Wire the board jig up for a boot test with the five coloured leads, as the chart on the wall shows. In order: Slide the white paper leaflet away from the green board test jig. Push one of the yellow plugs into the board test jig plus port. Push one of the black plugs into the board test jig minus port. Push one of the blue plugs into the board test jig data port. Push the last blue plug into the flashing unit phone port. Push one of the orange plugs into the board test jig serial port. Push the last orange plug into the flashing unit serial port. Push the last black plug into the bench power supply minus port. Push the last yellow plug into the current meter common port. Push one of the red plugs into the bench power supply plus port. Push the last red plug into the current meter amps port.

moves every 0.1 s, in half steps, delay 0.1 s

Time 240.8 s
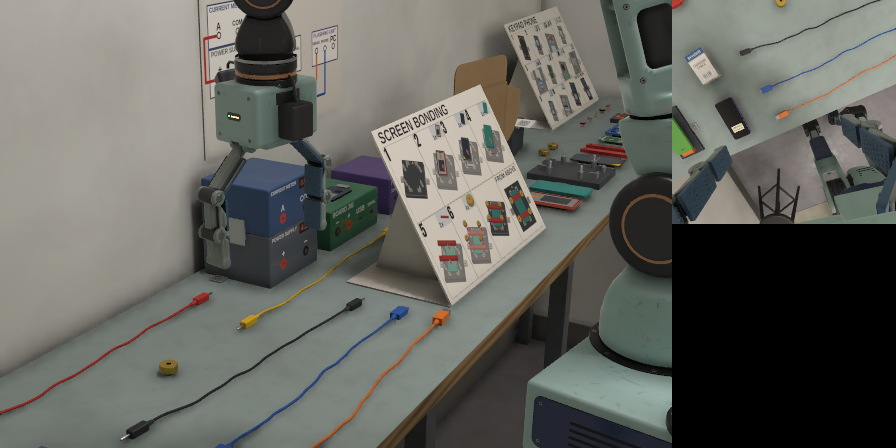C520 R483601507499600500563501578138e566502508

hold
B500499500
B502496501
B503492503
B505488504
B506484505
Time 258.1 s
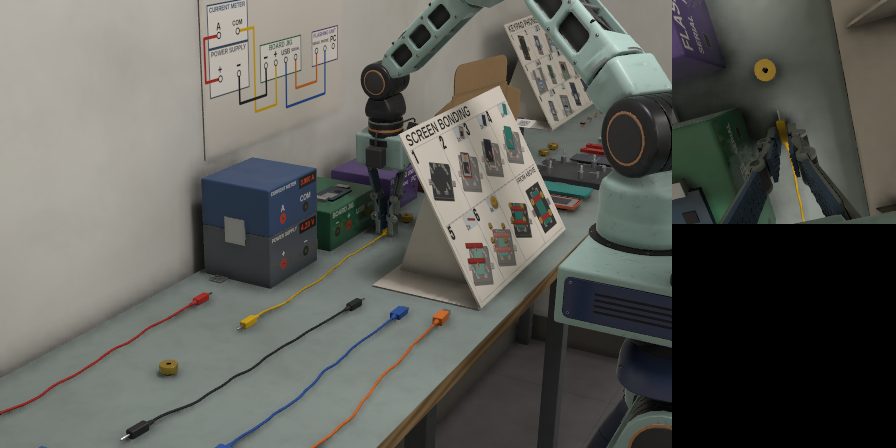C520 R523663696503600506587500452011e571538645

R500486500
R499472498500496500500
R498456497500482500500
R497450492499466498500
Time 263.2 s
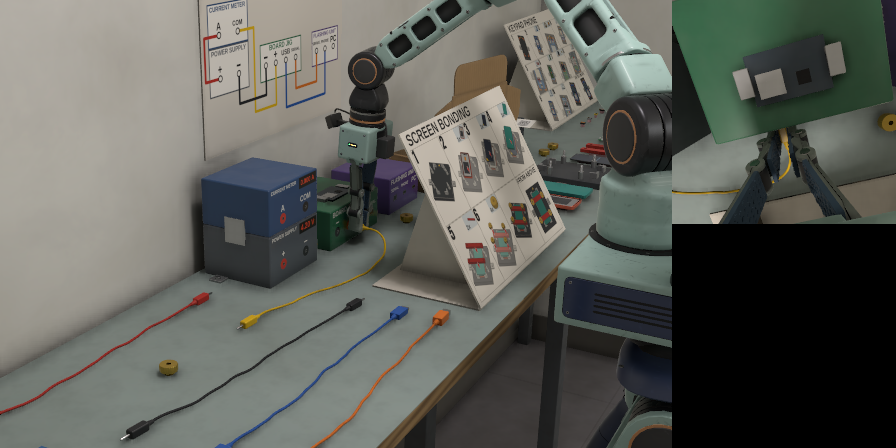C520 R510657685493600504548500587011e580538649

hold
hold
hold
R502494499
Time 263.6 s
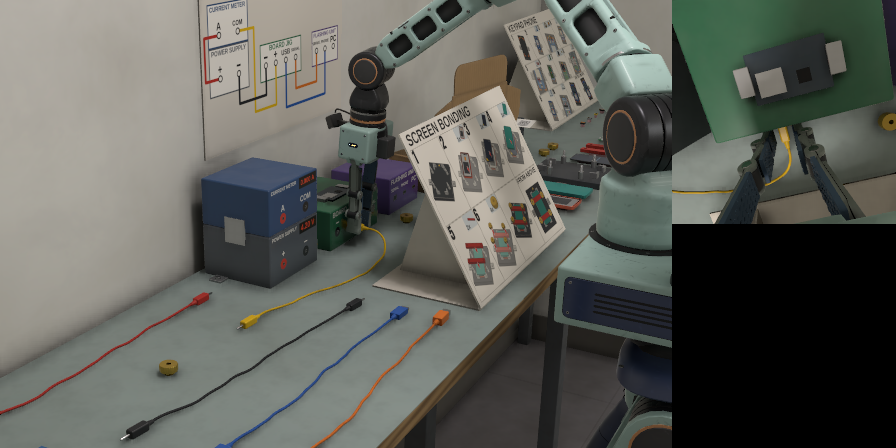C520 R510657685493600504548500587025e580538649

R506480498
R511460494
R514434486
R513412477
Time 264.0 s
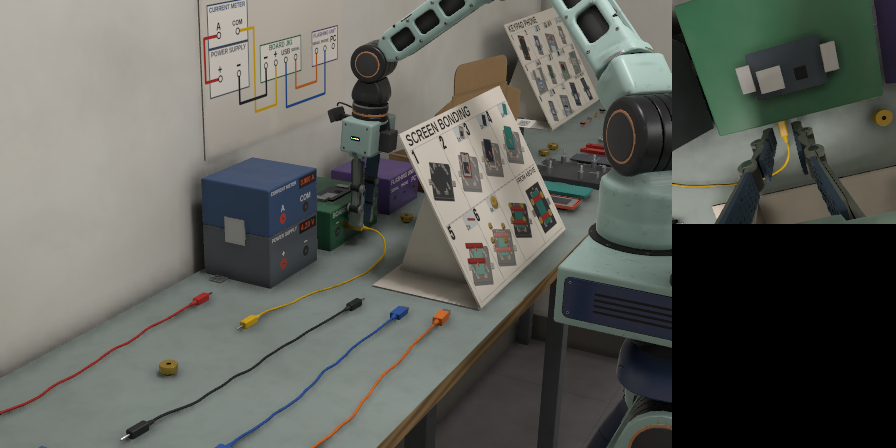C520 R511650684493600504549500587025e583532646

R506404472
R500406462e522452460
R497418444e518454455
R496436424e510454449
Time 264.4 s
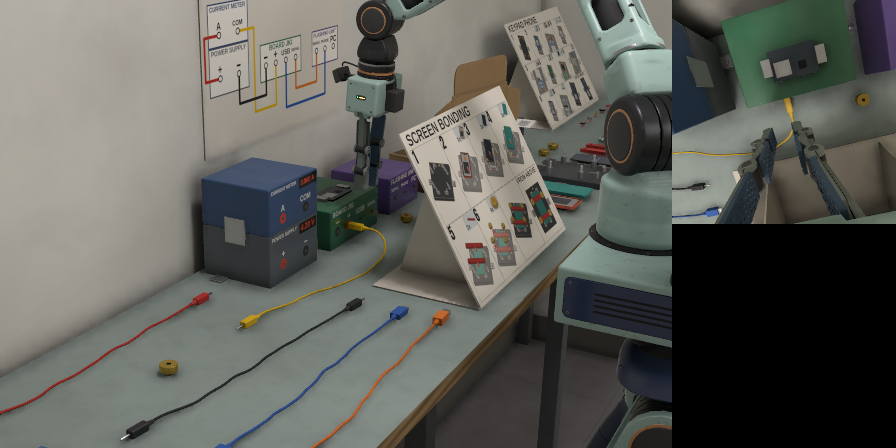C520 R512629677493600504549500587025e589520636

R493454407499500498500e505458445
R492472402e502464448
R492486409e500472454
R495494425e498480466
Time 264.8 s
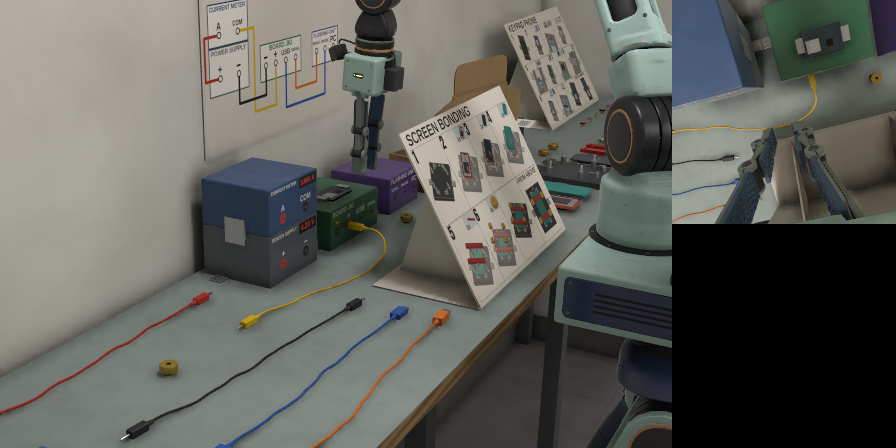C520 R511620657493600504549500587025e590512624

R497498451
R498500466
R497502457
R495504438499506498500
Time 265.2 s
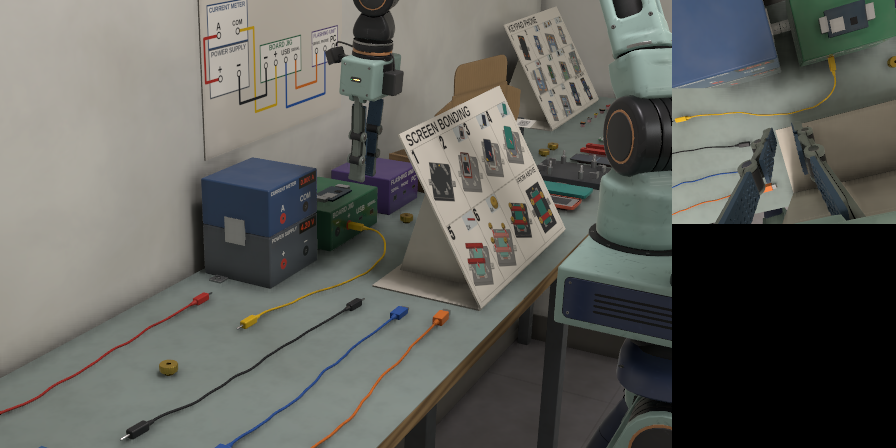C520 R510620646493600504549500587025e589509619

R494508415500514500500
R493512407500524500500
R495520413500540500500
R494526431500550500500
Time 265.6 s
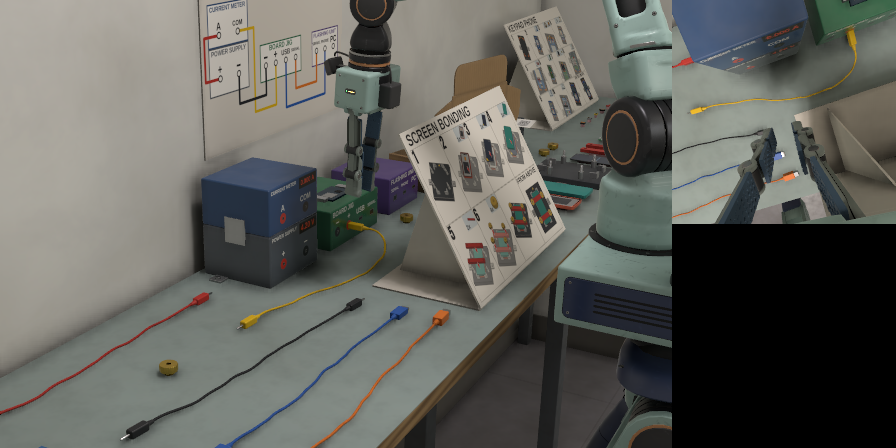C520 R508622627494600505561500579025e586506610

R495528455500554500500
R499528476498554501503e478506497
R499528486498554501500e477508503
R499528488500556500500
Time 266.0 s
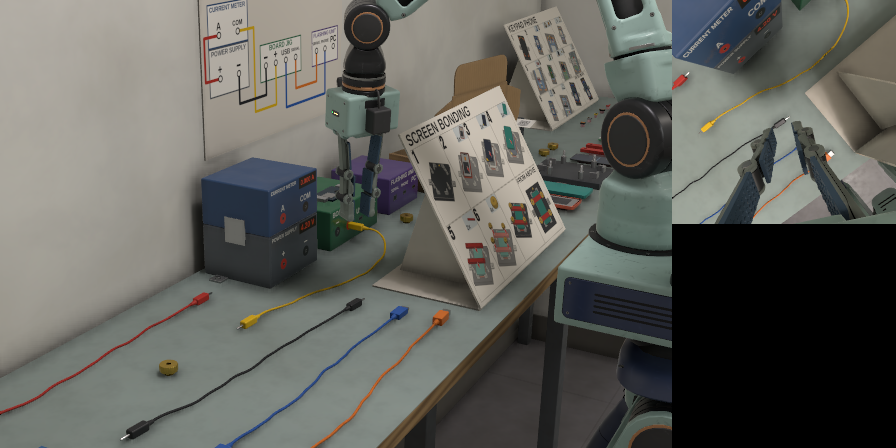C520 R508629618496600507587500548028e580507607

R497528490500556500500
R498528491500556500500
R498528491498556501500
R499528488500554500500
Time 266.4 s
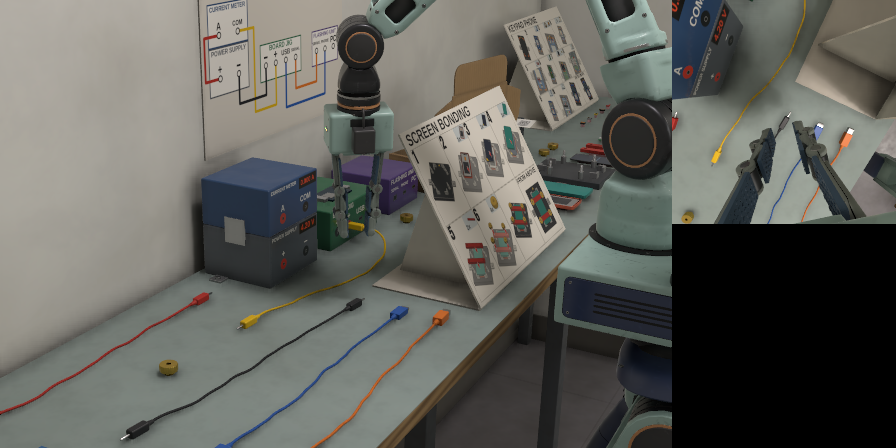C520 R507635616500600507600500508028e574509607

R500528490500554500500
R498528491501554502500
R498530491501554502500
R500538490500550500500e472516504
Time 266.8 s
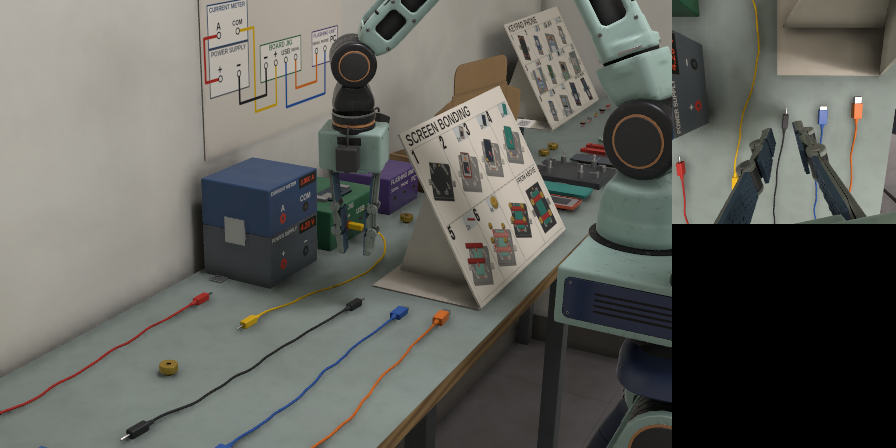C520 R507641614502600507594500466028e568511605

R499556493500538500500
R498564497500524500500
R499552498500512500500
R500532500
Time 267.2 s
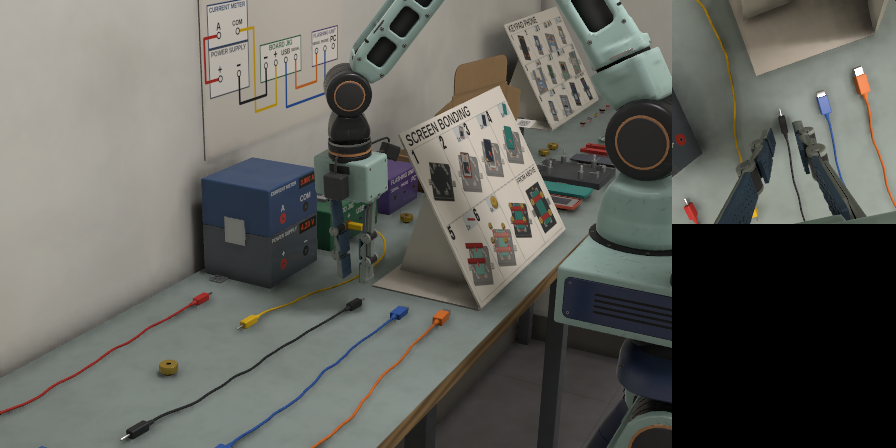C520 R507653613505600506583499443028e560517607

R502514499
hold
hold
hold
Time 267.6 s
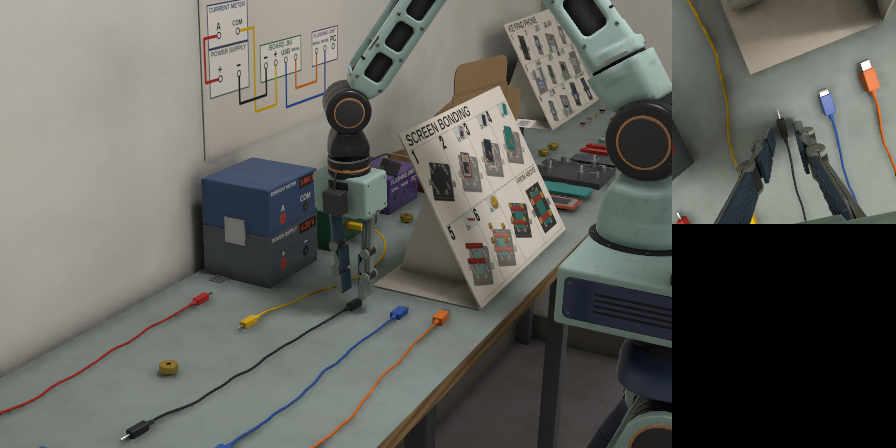C520 R507656612504600506582500443028e558518607

hold
R498502501500502500500
R497506500500504500500
R497510500500506500500
R499510498500506500500
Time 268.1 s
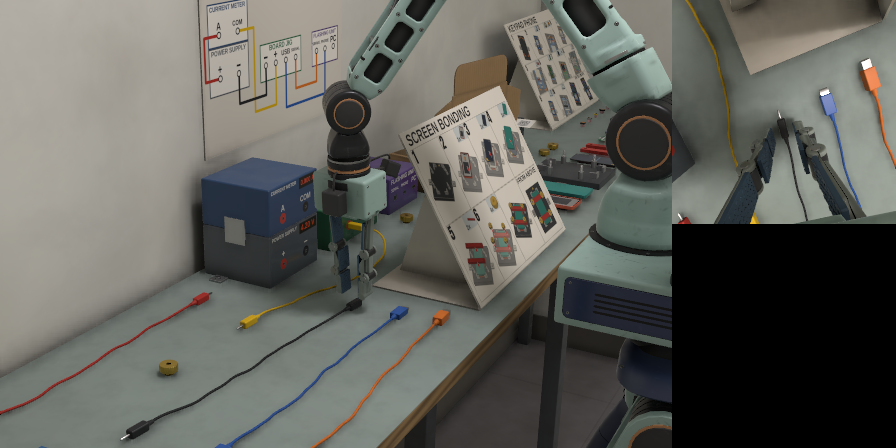C520 R506657613505600506581500441028e557518607

R499510498500504500500
R497510500
R498510501500502500500
R500510500
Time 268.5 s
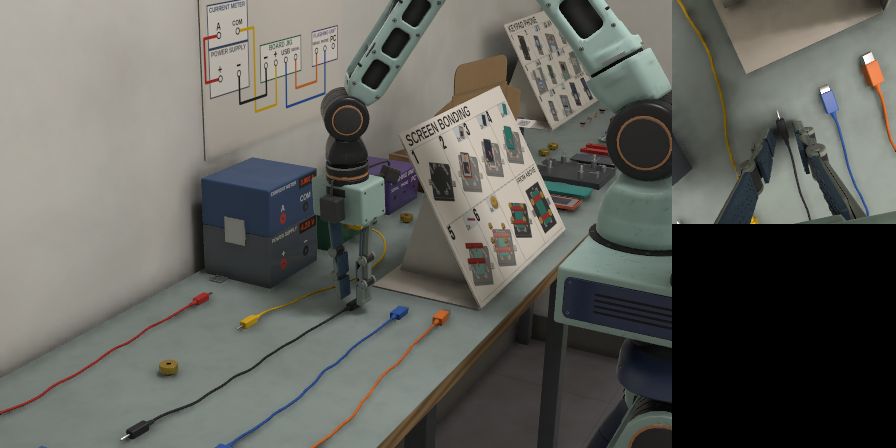C520 R506659612505600506579500439028e556520607

R500512500
R500512500
R500510500
R500510500
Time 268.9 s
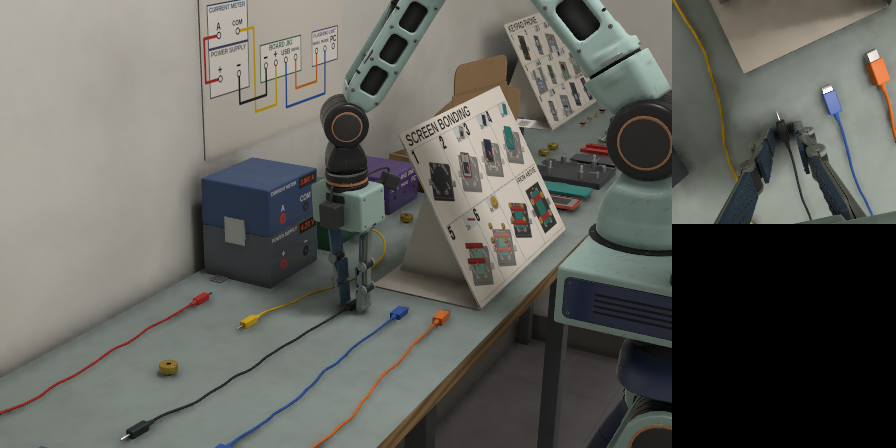C520 R506662612505600506579500439028e554521607

R500510500
R500510500
R500500500
hold
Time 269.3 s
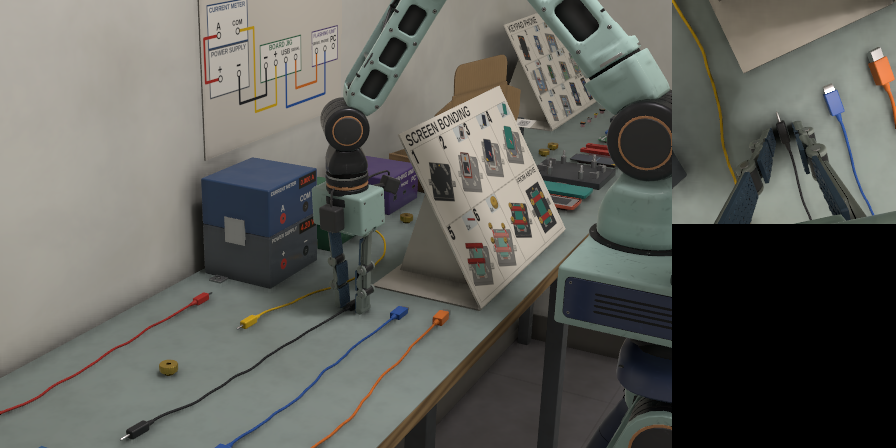C520 R506663613504600506579500439028e554521607

hold
hold
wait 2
R500500500500500500472
hold
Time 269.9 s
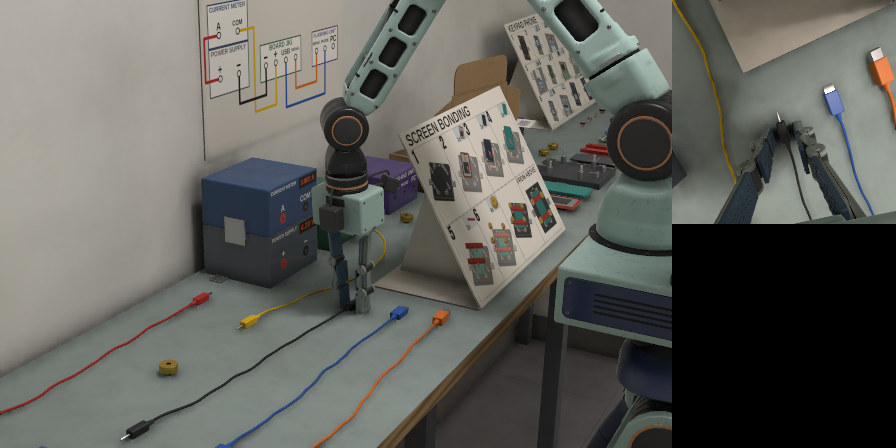C520 R506663613505600506579500439028e554521607

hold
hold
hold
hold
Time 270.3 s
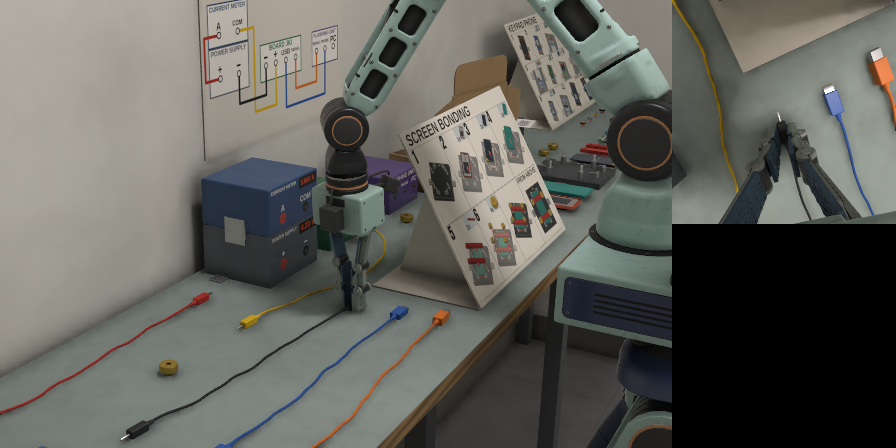C520 R506663613505600506579500439011e554521607

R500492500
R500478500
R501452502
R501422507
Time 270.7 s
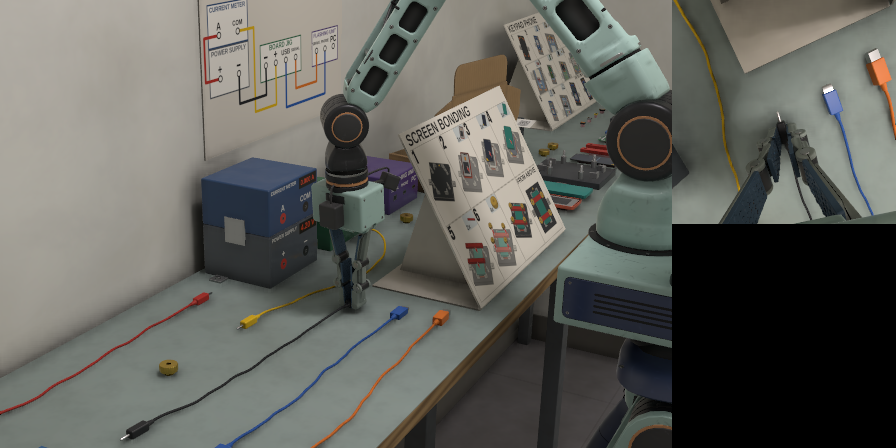C520 R506659613505600506579500439011e557518606

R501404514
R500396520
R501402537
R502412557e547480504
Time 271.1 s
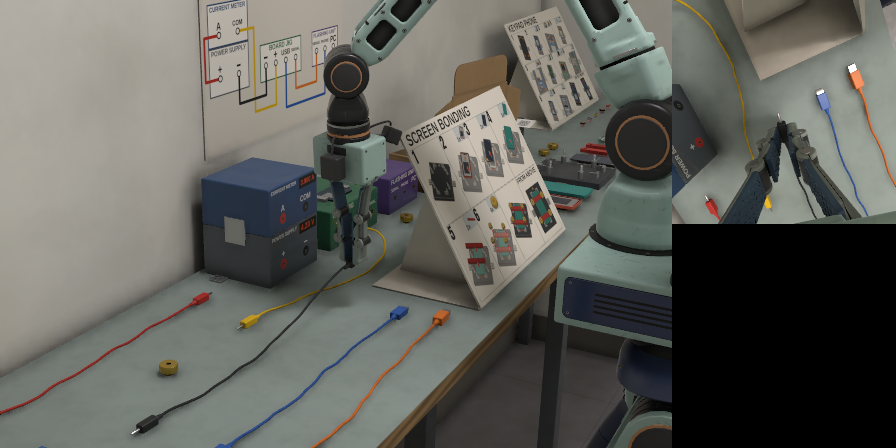C520 R506638616504600506579501439012e570509603

R502432577
R503456594
R502478590
R502492567
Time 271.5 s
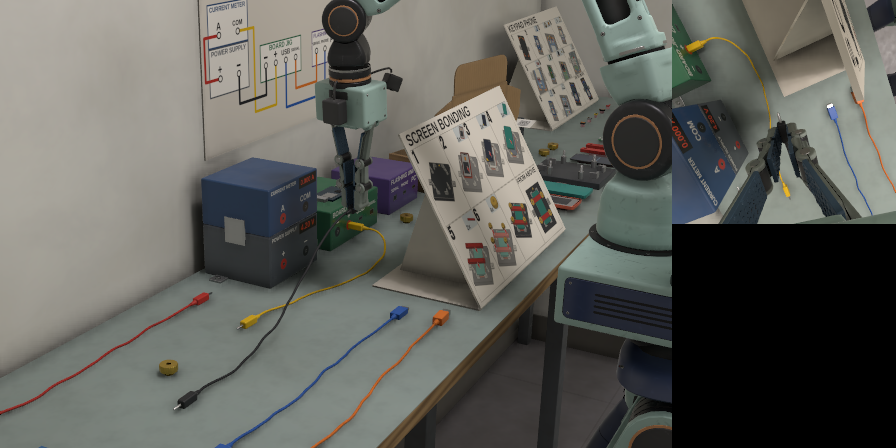C520 R507625634505600505579500439011e575509608

R502498547
R503500539
R502502552501494502500
R501506576501486502500
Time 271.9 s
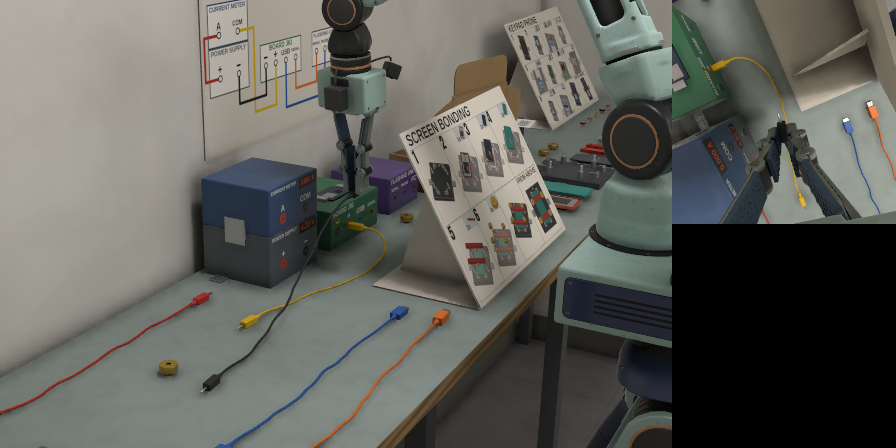C520 R507624645505600506579500439011e574511612

R502512587500472500500
R503520579500456500500e504524553
R502522557501448502500
R502522534501444502500
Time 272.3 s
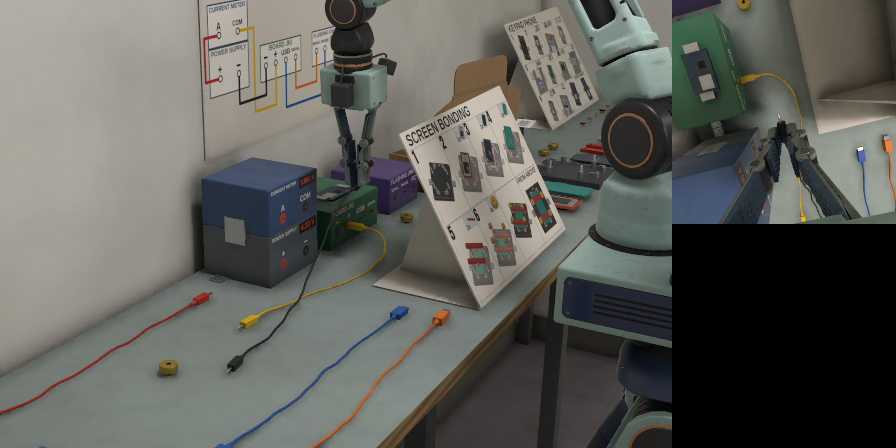C520 R508628662503600506592499462011e574516622

R501522517501442502500
R500524510501442502500
R502524509500444500500
R501524507500444500500
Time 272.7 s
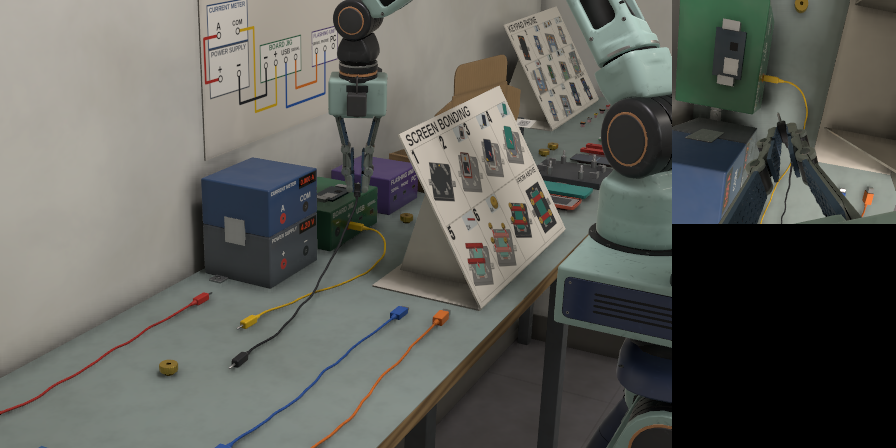C520 R508633666499600508600501505011e576518627

R501522507500444500500
R503522508500444500500e515516529
R502524509500444500500
R500524510501444502500
